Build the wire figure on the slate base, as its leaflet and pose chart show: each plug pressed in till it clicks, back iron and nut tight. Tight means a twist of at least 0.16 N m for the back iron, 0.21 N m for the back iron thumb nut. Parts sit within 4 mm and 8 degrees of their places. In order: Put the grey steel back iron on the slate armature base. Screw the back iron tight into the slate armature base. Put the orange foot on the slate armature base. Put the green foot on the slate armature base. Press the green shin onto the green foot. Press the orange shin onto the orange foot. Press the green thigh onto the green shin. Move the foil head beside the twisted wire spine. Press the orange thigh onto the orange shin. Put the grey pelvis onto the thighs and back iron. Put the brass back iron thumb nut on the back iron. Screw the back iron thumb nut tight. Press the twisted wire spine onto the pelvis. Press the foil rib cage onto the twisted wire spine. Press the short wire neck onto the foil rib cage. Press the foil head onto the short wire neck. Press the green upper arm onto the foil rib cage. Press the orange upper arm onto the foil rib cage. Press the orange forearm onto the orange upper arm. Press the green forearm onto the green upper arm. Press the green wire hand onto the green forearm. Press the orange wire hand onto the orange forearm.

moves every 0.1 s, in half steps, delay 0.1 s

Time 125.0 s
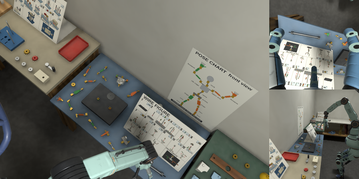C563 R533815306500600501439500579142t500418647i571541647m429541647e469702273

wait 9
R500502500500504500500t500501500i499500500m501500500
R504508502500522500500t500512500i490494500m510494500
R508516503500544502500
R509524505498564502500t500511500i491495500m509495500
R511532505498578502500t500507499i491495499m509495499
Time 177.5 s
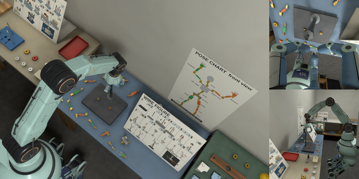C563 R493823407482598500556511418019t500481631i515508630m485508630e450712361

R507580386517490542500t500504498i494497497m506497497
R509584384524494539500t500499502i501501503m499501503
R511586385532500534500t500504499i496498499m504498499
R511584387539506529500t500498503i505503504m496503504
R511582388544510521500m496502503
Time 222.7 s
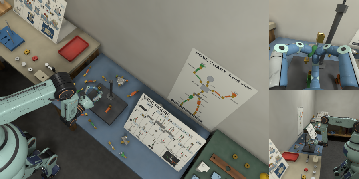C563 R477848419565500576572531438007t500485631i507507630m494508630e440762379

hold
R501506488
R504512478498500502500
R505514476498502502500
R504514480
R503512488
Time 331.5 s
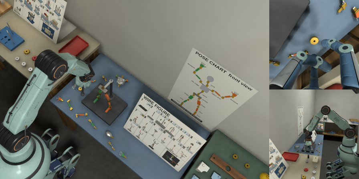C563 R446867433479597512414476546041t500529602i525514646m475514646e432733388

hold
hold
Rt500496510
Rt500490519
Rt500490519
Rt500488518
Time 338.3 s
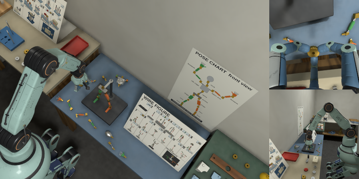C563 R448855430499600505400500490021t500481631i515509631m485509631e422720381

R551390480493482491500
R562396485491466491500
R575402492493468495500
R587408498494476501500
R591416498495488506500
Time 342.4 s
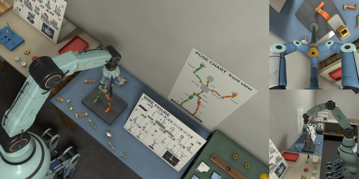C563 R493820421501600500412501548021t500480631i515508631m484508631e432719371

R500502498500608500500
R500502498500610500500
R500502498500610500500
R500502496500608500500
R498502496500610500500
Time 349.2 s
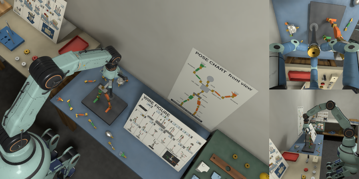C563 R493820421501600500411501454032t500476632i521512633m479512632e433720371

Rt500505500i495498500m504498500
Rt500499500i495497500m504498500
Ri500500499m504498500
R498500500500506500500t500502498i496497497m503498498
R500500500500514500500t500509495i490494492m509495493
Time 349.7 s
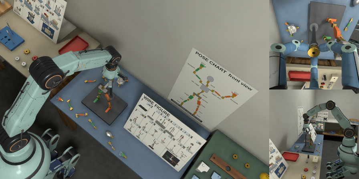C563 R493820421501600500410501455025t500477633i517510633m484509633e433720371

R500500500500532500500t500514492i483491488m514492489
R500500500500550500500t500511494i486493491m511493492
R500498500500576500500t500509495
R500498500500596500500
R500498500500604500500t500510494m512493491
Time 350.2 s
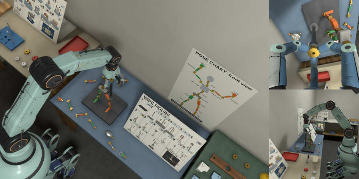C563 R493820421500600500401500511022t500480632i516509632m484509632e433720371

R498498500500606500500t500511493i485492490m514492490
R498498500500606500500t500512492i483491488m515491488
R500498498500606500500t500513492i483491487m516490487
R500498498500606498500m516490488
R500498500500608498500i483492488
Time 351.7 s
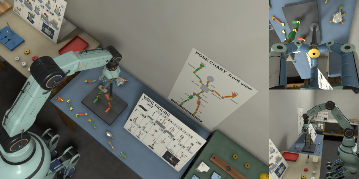C563 R494820421500600500599500513021t500481632i516509632m484510632e433720372

R498498500500606498500
R496498500500606498500
R496498498500606498500
R498498500500606498500
R498498500500608498500
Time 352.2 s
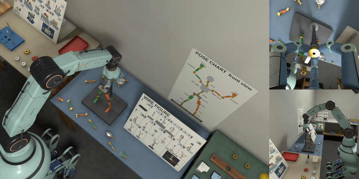C563 R494820421500600500564499423021t500481632i516509632m485510632e433720371

R496498500500606498500
R496498500502608500500
R498498500502608500500
R498498500500608498500
R498498500498600498500i482492487m515488487
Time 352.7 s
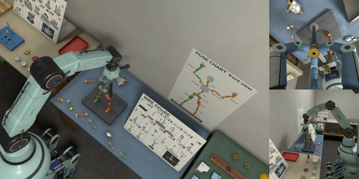C563 R494820421500600500470500405021t500481632i516509632m485510632e433720371

R498498500500562500500
R498498500500524500500
hold
hold
Rt500509495i486494491m512491491
Rt500503498i495498497m505497497
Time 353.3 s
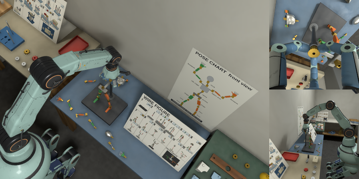C563 R494820421501600500437500423021t500481632i515509632m484509632e433720371

Rt500499500i501500500m499500500
Rt500497500i502501500m498502500
Rt500496500i503502500m496502500
hold
hold
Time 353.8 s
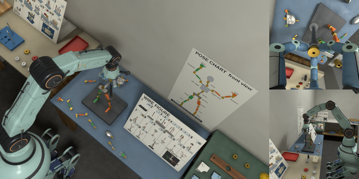C563 R493820421501600500437500422030t500476633i519511633m481511632e433720371

Ri502501500
R500500500500492500500i502501500m499501500
R500500500500456500500
R500500500500418500500i501501500
R500500500500400502500
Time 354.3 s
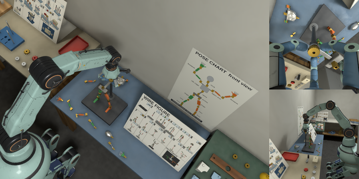C563 R493820421501600500464500407033t500475633i521512633m479512632e433720371

R500500500500394502500
R500500500500394500500
R500500500500396500500
R500500500500394502500
R500500500500398502500
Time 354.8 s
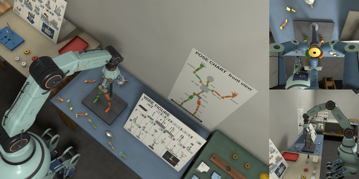C563 R493820421501600500550500413033t500475633i521512633m479512632e433720371

R500500500500396500500
R500500500500394500500
R500500500500396502500
R500500500500398502500
R500500500500396500500
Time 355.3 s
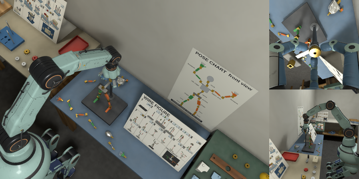C563 R493820421500600500600500492033t500475633i521512633m479512632e433720371

R500500500500394500500
R500500500500394502500
R500500500500396502500
R500500500500396500500
R500500500500396500500
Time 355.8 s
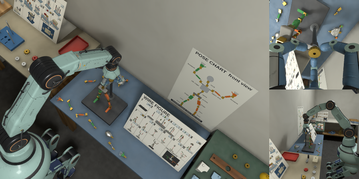C563 R493820421500600500554500584033t500475633i521512633m479512632e433720371

R500500500500394500500
R500500500500394500500
R500500500500398500500
R500500500498396502500
R500500500498396500500
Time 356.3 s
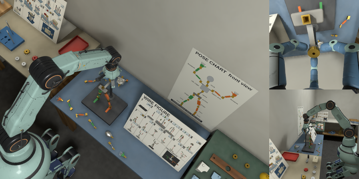C563 R493820421501600500469500595033t500475633i521512633m479512632e433720371

R500500500500394500500
R500500500500396500500
R500500500500398502500
R500500500500394502500
R500500500500394500500
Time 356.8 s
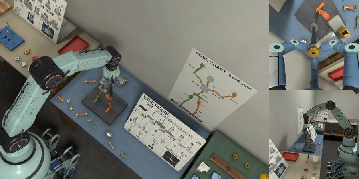C563 R493820421500600500404500527033t500475633i521512633m479512632e433720371

R500500500500396500500
R500500500500402500500
R500500500500440500500
R500500500500478500500
hold
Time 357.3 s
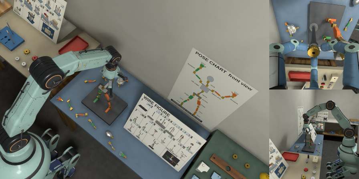C563 R493820421500600500412500453033t500475633i521512633m479512632e433720371

hold
Rt500506500i496497500m504498501
hold
Ri496497500m504498500
Rt500499500i495498500m505497500
Ri499500500m501499500
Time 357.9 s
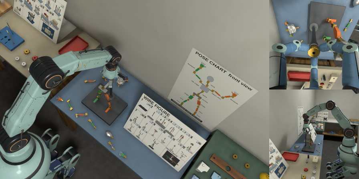C563 R494820421501600500412500453025t500479633i518510633m482510633e433720371

Rt500505496i493496495m507496495
Rt500511494i487493490m513492490
Rt500515491i482490486m518490486
R500498500t500513492i484490487m516490487
R500498500500506500500
R500498500500514500500t500512493i485490488m515490488
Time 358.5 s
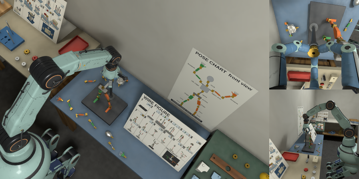C563 R493820421500600500412500453021t500481631i515509631m485509631e433720371

R500496500500532500500
R500496500500552500500
R500498500500576500500
R500498500500596498500
R500498500500604498500
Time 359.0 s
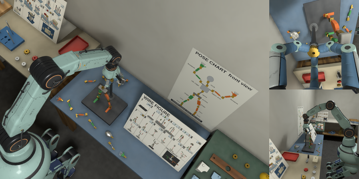C563 R493820421500600500400500500021t500481632i515509631m485509631e433720371

R500498498500606500500
R500498498500606500500
R498498498500606500500
R498496498500608500500
R498496498500608500500i486489488m515489488
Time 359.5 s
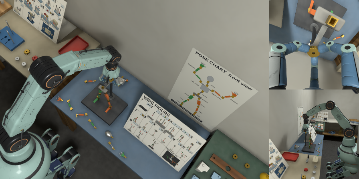C563 R494820421501600500446500584021t500481632i515509631m485510632e433720372

R498498498500606498500
R498498498500608498500
R498496498502606500500
R496496496502606500500
R496496498500608498500
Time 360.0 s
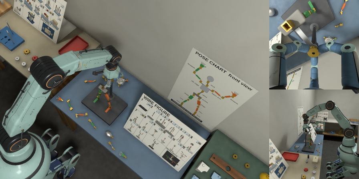C563 R494820421500600500542500591021t500481632i515509631m485510632e433720371

R496498498500606500500
R496496498500606500500t500512492m514488487
R496496498500608498500
R496496500500608498500
R496496500502608498500
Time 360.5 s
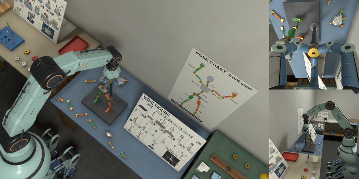C563 R494820421501600500599500514021t500481632i515509631m485510632e433720372

R496496500502606498500
R496496500500608500500
R496496500500608500500
R496496502500606498500
R496496502500606498500
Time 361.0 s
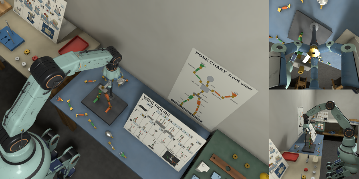C563 R494820421500600500565500424021t500481632i515509631m485509632e433720371

R496496502500608500500
R498496502500608500500
R498496502500608498500i485488488m514487488
R498496502500608498500
R498496502500598500500
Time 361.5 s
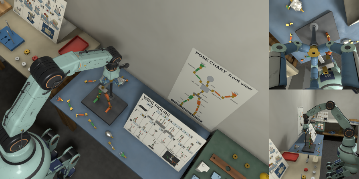C563 R494820421500600500470500405021t500481632i516509632m485509632e433720371

R500496502500562500500
R500496502498522500500
hold
hold
Rt500510494i489491491m511491491
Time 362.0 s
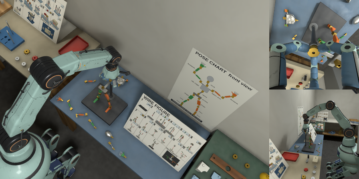C563 R493820421500600500437500422021t500480632i516508632m485509632e433720371

Rt500503498i496497497m504497497
Rt500499500i501500500m499500500
Rt500497500i502501500m497501500
Rt500495500i503502500m496502500
hold
Rt500499500
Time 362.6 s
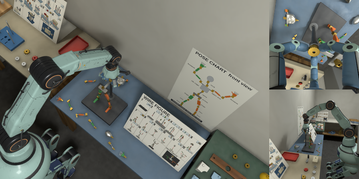C563 R493820421500600500437500422030t500475632i519510632m481511632e433720371

Ri502501500m498501500
R500500498500494500500t500501500
R500500498500458500500i501501500
R500500500500418500500
R500500500500398500500m499500500
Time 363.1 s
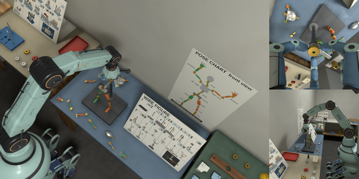C563 R493820421500600500455500411032t500476632i521511632m480512632e433720371

R500500500500394500500
R500500500500396502500
R500500500500396502500
R500500500500396502500
R500500500500396500500
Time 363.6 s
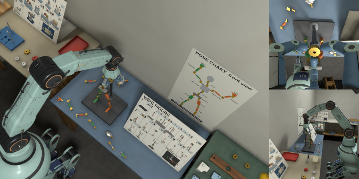C563 R493820421500600500558500419032t500476632i521512632m479512632e433720371

R500500500500396500500
R500500500500394502500
R500500500500396502500
R500500500500396500500
R500500500500396500500
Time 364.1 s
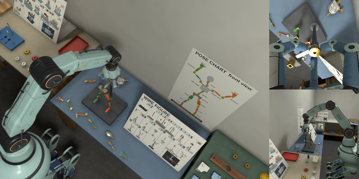C563 R493820421501600500600499503032t500476632i521512632m479512632e433720371

R500500500500396502500
R500500500500394502500
R500500500500394500500
R500500500500396500500
R500500500500396502500
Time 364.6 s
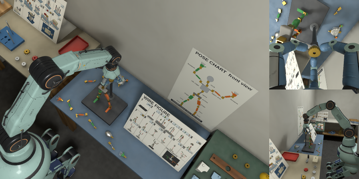C563 R493820421501600500554499584032t500476632i521512632m479512632e433720371

R500500500500394502500
R500500500500394500500
R500500500500396500500
R500500500500396500500
R500500500500396500500
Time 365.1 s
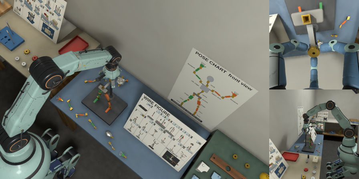C563 R493820421500600500468500595032t500476632i521512632m479512632e433720371

R500500500500396500500
R500500500500394500500
R500500500500396500500
R500500500500396500500
R500500500500398500500
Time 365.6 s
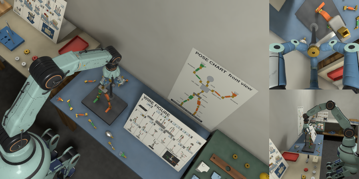C563 R493820421500600500404500527032t500476632i521512632m479512632e433720371

R500500500500394500500
R500500500500404500500
R500500500500438500500
hold
hold
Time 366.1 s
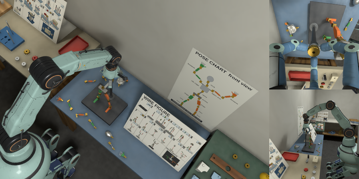C563 R493820421500600500412500453032t500476632i521512632m479512632e433720371

R500500500500500500500
hold
Rt500505500i496498500m504498500
hold
Ri496498500m504498500
Rt500498500i496498500m504498500
Ri501500500m504498500
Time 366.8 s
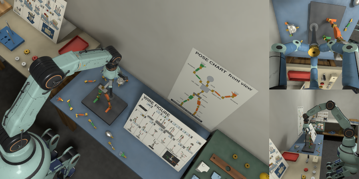C563 R494820421500600500412500453025t500479633i518510633m482510632e433720371

R498500500500506500500t500501499i497498498m503499498
R500502500500514500500t500508496i490495493m509495493
R500502500500532500500t500511495i486493491m512493491
R500500500500552500500
R500498500500576500500
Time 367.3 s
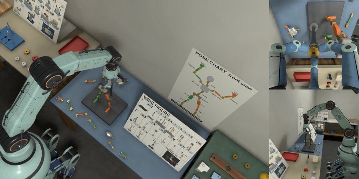C563 R493820421500600500405500469022t500480631i516508631m485509631e433720371

R500498500500596498500
R500498500500604498500t500509495i486494491m513492491
R498498500500608500500t500511493i484493489m515491489
R500498500500606500500t500512493i483492488m517490488
R500498500500606500500
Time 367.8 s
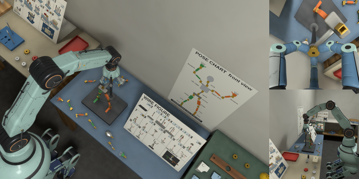C563 R493820421501600500417500556022t500480632i516509631m484509631e433720371

R498498498500606500500t500512493
R498498498500608500500
R498498498500610500500
R498498498500608500500
R498498498500606500500
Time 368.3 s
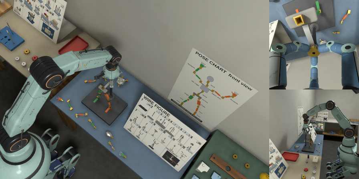C563 R494820421500600500503500600021t500481632i516509631m484509632e433720371

R498498498500608498500
R498498498500608498500
R498498498500606500500
R498498498500608500500
R498498498500606498500
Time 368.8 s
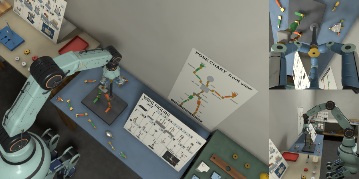C563 R494820421500600500591500542021t500481632i516509632m485510632e433720371

R498498500500606498500
R498498500500608500500
R498498500502606500500
R498498498500608498500i482492488m516489487
R498498498500606498500
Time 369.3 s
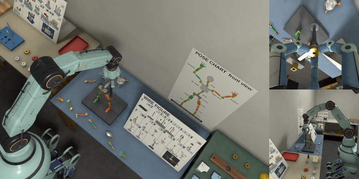C563 R494820421500600500589500455021t500481632i516509632m485510632e433720371

R496498500500606498500
R496498500500608498500
R498498500500608500500
R498498500500608500500
R498498500500606498500i481493487
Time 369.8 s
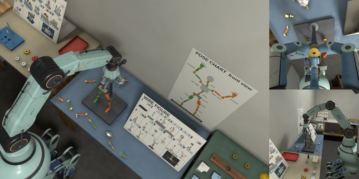C563 R494820421500600500510500401021t500481632i516509632m485510632e433720371

R498498500500608498500
R498498500500600498500
R498498500500562500500
hold
hold
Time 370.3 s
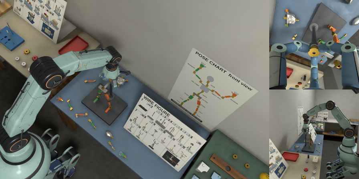C563 R494820421500600500437500422021t500481632i516509632m485510632e433720371

hold
Rt500506496i490497494m509494494
Rt500501500i499500500m501500500
Rt500498500i502501500m498501500
R498498500t500496500i503502500m497502500
Rt500496499i503502499m497502499
hold
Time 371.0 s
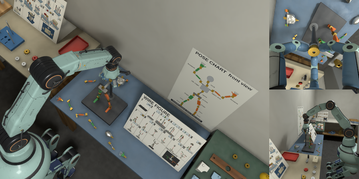C563 R493820421500600500437500422029t500477632i519511632m482511632e433720371

Rm498501500
Rt500500501i501501501m498501501
R500500500500476500500
R500500500500434500500t500500501
R500500500500404500500m499500500
R500500500500392500500
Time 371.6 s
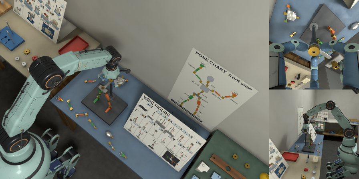C563 R493820421500600500466500406033t500476633i521512633m480513632e433720371

R500500500500392500500
R500500500500392502500
R500500500500392502500
R500502500500390500500
R500500500500390500500
